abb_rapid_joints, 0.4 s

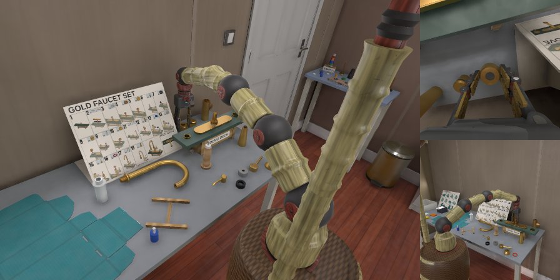R joints 13 59 10 41 0 70 -5, 835 -187 59, 0 0 -100, 14 99 0, 50. Torso joints 115. Base. Camera -109 563 818, 57 -59 -57, -67 -74 9
MoveAbsJ [13.1,58.9,9.8,40.9,-0.2,69.9,-4.9], vmax, fine, tool0;
g_MoveTo 50.2;
Set_torso [115.4];
Set_base [0.0,0.0,0.0];

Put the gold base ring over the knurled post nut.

MoveAbsJ [16.0,48.0,11.1,48.5,-0.1,72.2,-7.8], vmax, fine, tool0;
g_MoveTo 42.0;
Set_base [0.1,0.0,0.0];
